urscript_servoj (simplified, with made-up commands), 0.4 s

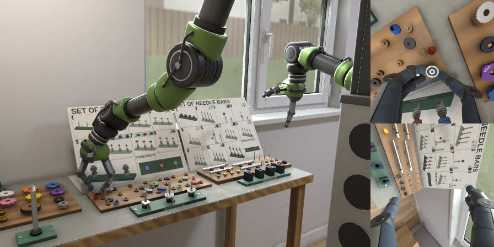R joints 5 -16 124 -5 -104 -5, 457 -266 256, 69 -8 -72, 72 4 69, 126, tips 0 -75 146, 12 74 147, -12 74 147. L joints 18 17 53 -36 -45 -117, 544 413 37, -2 -3 -100, 50 87 -3, 23, tips 0 21 145, 12 -20 146, -12 -20 146. Torso joints 814. Base. Camera -420 669 423, 84 -50 -19, -51 -86 2
right: servoj([0.0896, -0.2713, 2.1621, -0.0833, -1.8170, -0.0843])
right: rq_move(0)
right: set_thumb([0.000, -0.075, 0.146])
right: set_index([0.012, 0.074, 0.147])
right: set_middle([-0.012, 0.074, 0.147])
left: servoj([0.3077, 0.2914, 0.9241, -0.6253, -0.7916, -2.0507])
left: rq_move(208)
left: set_thumb([0.000, 0.021, 0.145])
left: set_index([0.012, -0.020, 0.146])
left: set_middle([-0.012, -0.020, 0.146])
set_torso([0.814])
set_base([0.000, 0.000, 0.0000])

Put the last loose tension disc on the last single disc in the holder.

left: servoj([0.3088, 0.2940, 0.9129, -0.6299, -0.7832, -2.0439])
left: rq_move(225)
left: set_thumb([0.000, 0.016, 0.145])
left: set_index([0.012, -0.015, 0.146])
left: set_middle([-0.012, -0.016, 0.146])
set_base([0.000, 0.000, -0.0001])
